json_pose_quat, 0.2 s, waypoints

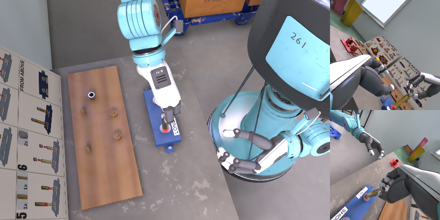R 506 -143 132, 1 0 -100, 34 94 1, 9, tips 15 34 124, 24 58 125, 6 58 125. L 459 9 123, 43 -91 0, -91 -43 0, 31, tips 15 -23 124, 21 -70 125, 4 -70 125. Base. Camera 722 67 720, -32 -32 -89, -74 68 3
{"right": {"position": [0.506, -0.143, 0.132], "rotation": [0.002, 0.172, 0.985, 0.002], "gripper": 0.009, "thumb": [0.015, 0.034, 0.124], "index": [0.024, 0.058, 0.125], "middle": [0.006, 0.058, 0.125]}, "left": {"position": [0.459, 0.009, 0.123], "rotation": [0.378, 0.597, -0.380, 0.597], "gripper": 0.031, "thumb": [0.015, -0.023, 0.124], "index": [0.021, -0.070, 0.125], "middle": [0.004, -0.070, 0.125]}, "base": [0.000, 0.000, 0.000]}

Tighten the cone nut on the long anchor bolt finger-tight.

{"right": {"position": [0.505, -0.142, 0.133], "rotation": [0.003, 0.303, 0.953, 0.002], "gripper": 0.000, "thumb": [0.017, 0.044, 0.121], "index": [0.023, 0.052, 0.123], "middle": [0.006, 0.054, 0.123]}, "left": {"gripper": 0.032, "thumb": [0.015, -0.024, 0.124], "index": [0.021, -0.069, 0.126]}}
